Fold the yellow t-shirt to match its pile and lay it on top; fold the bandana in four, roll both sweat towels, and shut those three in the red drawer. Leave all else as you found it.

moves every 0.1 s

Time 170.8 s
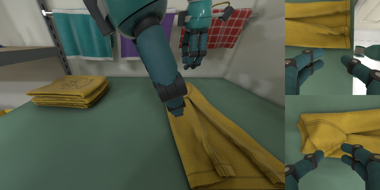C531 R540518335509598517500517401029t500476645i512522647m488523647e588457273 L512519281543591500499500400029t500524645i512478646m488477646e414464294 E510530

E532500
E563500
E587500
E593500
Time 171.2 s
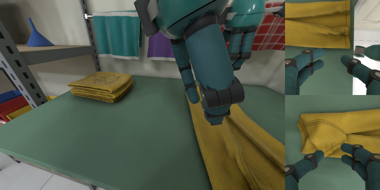C531 R567518322513598514474517405029t500476645i512522647m488523647e597457249 L526519277541591488473500404029t500524645i512478646m488477646e434464315 E525530

E578500
hold
hold
hold
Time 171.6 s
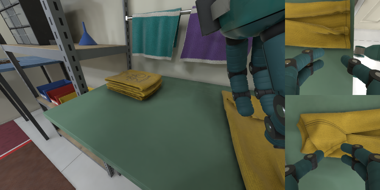C531 R586518306516598511455517413029t500476645i512522647m488523647e599457229 L535519271538590480453500412029t500524645i512478646m488477646e454464328 E538530

hold
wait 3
E497501
E480505
E451512
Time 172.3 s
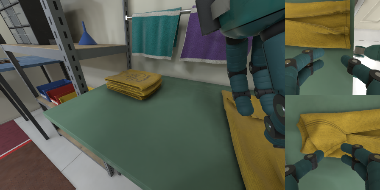C531 R584518308516598511456517412029t500476645i512522647m488523647e599457231 L535519271538590481455500411029t500524645i512478646m488477646e453464327 E537530

E417520
E387527
E366532
E357534
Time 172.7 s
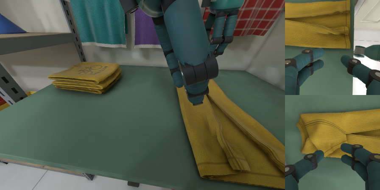C537 R544516335510598517497517402029t500476645i512522647m488523647e589455271 L514517281543590498496500400029t500524645i512478646m488477646e416462297 E512536

E362533
E379528
E407522
E443513
